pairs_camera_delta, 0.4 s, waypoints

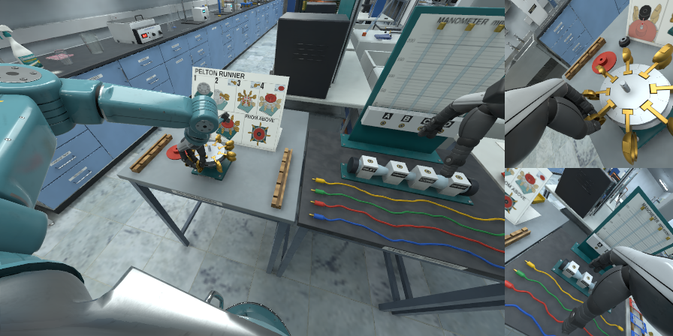R 354 -36 331, 0 68 74, 34 -69 64, 96, tips 15 -12 123, 21 106 124, 4 106 125. L -183 -15 587, 13 70 70, 94 15 -32, 4, tips 15 -36 124, 21 -54 125, 4 -55 126. Base. Camera 1366, 0 -68 -74

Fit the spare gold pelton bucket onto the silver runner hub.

R: position x=+0 y=+0 z=+0 thumb thumb_x=+0 thumb_y=+0 thumb_z=+0 | L: position x=+0 y=+7 z=+7 grip=-4 thumb thumb_x=+1 thumb_y=-15 thumb_z=-5 index index_x=-1 index_y=+10 index_z=-4 middle middle_x=+1 middle_y=+8 middle_z=-4 | base forward=+0 left=+0 turn_left=+0.0
